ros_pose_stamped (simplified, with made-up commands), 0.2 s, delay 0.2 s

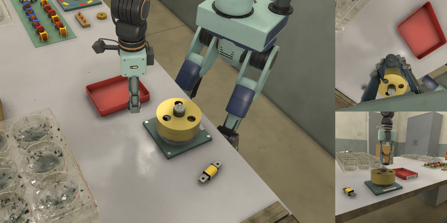R 574 3 112, -1 0 -100, -71 -71 0, 36. Base. Camera 1084 451 755, -59 -39 -71, -59 80 5
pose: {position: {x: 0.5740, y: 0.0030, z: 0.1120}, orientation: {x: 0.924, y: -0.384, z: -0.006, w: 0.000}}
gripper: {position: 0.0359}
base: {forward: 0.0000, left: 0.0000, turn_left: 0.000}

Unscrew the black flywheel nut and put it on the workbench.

pose: {position: {x: 0.5915, y: -0.0245, z: 0.0396}, orientation: {x: 0.774, y: -0.633, z: -0.002, w: 0.000}}
gripper: {position: 0.0251}
base: {forward: 0.0000, left: -0.0001, turn_left: 0.000}
